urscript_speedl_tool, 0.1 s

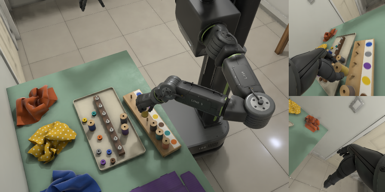R -247 817 1170, 0 100 0, -96 0 -29, 81, tips 13 -10 103, 18 89 104, 3 90 105, -11 90 102, -24 88 86. L 2 948 662, -1 100 -1, 98 1 -19, 15, tips 13 -19 104, 12 -56 105, 5 -38 53, -8 -35 47, -18 -35 43. Base. Camera 1065, 0 79 61, 100 0 0

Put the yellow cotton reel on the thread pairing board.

speedl(in_tool([0.000, 0.000, 0.000, 0.00, 0.00, 0.00]), a=5) # right
rq_move(0) # right
set_thumb([0.000, 0.000, 0.000]) # right
set_index([0.000, 0.000, 0.000]) # right
set_middle([0.000, 0.000, 0.000]) # right
set_ring([0.000, 0.000, 0.000]) # right
set_little([0.000, 0.000, 0.000]) # right
speedl(in_tool([0.004, 0.003, 0.029, 0.00, 0.00, 0.00]), a=5) # left
rq_move(253) # left
set_thumb([0.000, 0.000, 0.000]) # left
set_index([0.000, 0.000, 0.000]) # left
set_middle([0.000, 0.000, 0.000]) # left
set_ring([0.000, 0.000, 0.000]) # left
set_little([0.000, 0.000, 0.000]) # left
set_base([0.000, 0.000, 0.00])
